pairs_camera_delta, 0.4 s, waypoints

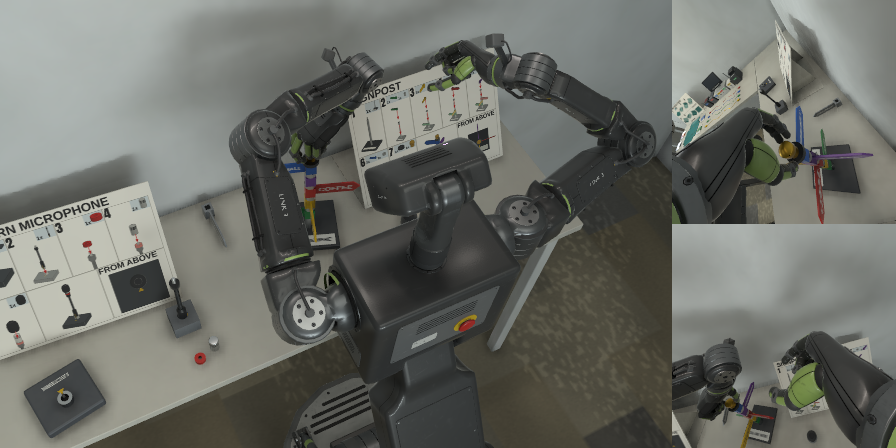R 192 -296 1524, -80 34 49, -2 -83 56, 26, tips 15 18 124, 15 76 126, 6 43 74, -10 40 66, -21 39 60. L -53 -158 1655, -5 56 83, 85 -41 33, 37, tips 15 -21 124, 24 -73 125, 6 -73 126, -10 -40 66, -21 -39 60. Base. Camera 1590, 5 -56 -83

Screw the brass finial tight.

R: position x=+1 y=+1 z=+0 rotation rx=+0.1 ry=+0.1 rz=+0.0 grip=-1 thumb thumb_x=+0 thumb_y=+0 thumb_z=+0 index index_x=+0 index_y=+0 index_z=+0 middle middle_x=+0 middle_y=+0 middle_z=+0 ring ring_x=+0 ring_y=+0 ring_z=+0 little little_x=+0 little_y=+0 little_z=+0 | L: position x=+1 y=+0 z=-1 rotation rx=+0.1 ry=-2.5 rz=-4.0 grip=+1 thumb thumb_x=+0 thumb_y=+0 thumb_z=+0 index index_x=+0 index_y=+0 index_z=+0 middle middle_x=+0 middle_y=+0 middle_z=+0 ring ring_x=+0 ring_y=+0 ring_z=+0 little little_x=+0 little_y=+0 little_z=+0 | base forward=+0 left=+0 turn_left=+0.0
